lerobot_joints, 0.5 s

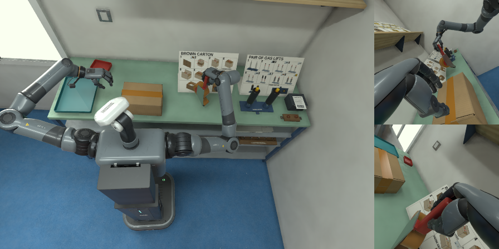R joints 8 62 29 116 90 -82 -17, 521 -393 1108, 26 11 -96, 75 60 27, 16, tips 17 26 124, 24 58 125, 6 60 125, -13 50 119. L joints 68 100 -55 113 162 -56 -64, 486 182 1109, 6 -44 -89, -14 88 -45, 35, tips 17 -6 124, 25 -59 125, 6 -58 125, -14 -59 121. Torso joints 621. Base. Camera -320 -156 2044, 49 -10 -86, -5 -100 8
{"right_j1.pos": 8.0, "right_j2.pos": 62.4, "right_j3.pos": 29.0, "right_j4.pos": 116.2, "right_j5.pos": 89.7, "right_j6.pos": -81.9, "right_j7.pos": -17.5, "right_grip.pos": 17, "right_thumb_x.pos": 17.5, "right_thumb_y.pos": 26.1, "right_thumb_z.pos": 123.8, "right_index_x.pos": 24.5, "right_index_y.pos": 57.9, "right_index_z.pos": 124.8, "right_middle_x.pos": 5.6, "right_middle_y.pos": 60.1, "right_middle_z.pos": 124.8, "right_ring_x.pos": -12.8, "right_ring_y.pos": 49.5, "right_ring_z.pos": 119.2, "left_j1.pos": 67.9, "left_j2.pos": 100.0, "left_j3.pos": -55.2, "left_j4.pos": 113.5, "left_j5.pos": 162.0, "left_j6.pos": -56.3, "left_j7.pos": -64.2, "left_grip.pos": 37, "left_thumb_x.pos": 16.7, "left_thumb_y.pos": -6.5, "left_thumb_z.pos": 123.9, "left_index_x.pos": 24.6, "left_index_y.pos": -59.3, "left_index_z.pos": 124.7, "left_middle_x.pos": 5.6, "left_middle_y.pos": -57.5, "left_middle_z.pos": 124.9, "left_ring_x.pos": -13.6, "left_ring_y.pos": -59.0, "left_ring_z.pos": 121.0, "t1.pos": 620.8, "forward.pos": 0.0, "left.pos": 0.0, "turn_left.pos": 0.0}

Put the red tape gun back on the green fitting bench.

{"right_j1.pos": 1.4, "right_j2.pos": 66.8, "right_j3.pos": 26.9, "right_j4.pos": 122.0, "right_j5.pos": 70.4, "right_j6.pos": -78.9, "right_j7.pos": -4.9, "right_grip.pos": 2, "right_thumb_x.pos": 23.3, "right_thumb_y.pos": 60.0, "right_thumb_z.pos": 111.5, "right_index_x.pos": 22.7, "right_index_y.pos": 32.2, "right_index_z.pos": 111.6, "right_middle_x.pos": 5.6, "right_middle_y.pos": 51.7, "right_middle_z.pos": 120.0, "right_ring_x.pos": -12.9, "right_ring_y.pos": 49.5, "right_ring_z.pos": 119.2, "left_j1.pos": 67.8, "left_j2.pos": 100.1, "left_j3.pos": -55.2, "left_j4.pos": 113.5, "left_j5.pos": 162.1, "left_j6.pos": -56.3, "left_j7.pos": -64.3, "left_grip.pos": 15, "left_thumb_x.pos": 17.7, "left_thumb_y.pos": -26.5, "left_thumb_z.pos": 121.9, "left_index_x.pos": 23.2, "left_index_y.pos": -47.9, "left_index_z.pos": 121.8, "left_middle_x.pos": 5.6, "left_middle_y.pos": -48.4, "left_middle_z.pos": 123.0, "left_ring_x.pos": -13.4, "left_ring_y.pos": -51.0, "left_ring_z.pos": 121.0, "t1.pos": 620.9, "forward.pos": 0.0, "left.pos": 0.0, "turn_left.pos": 0.0}
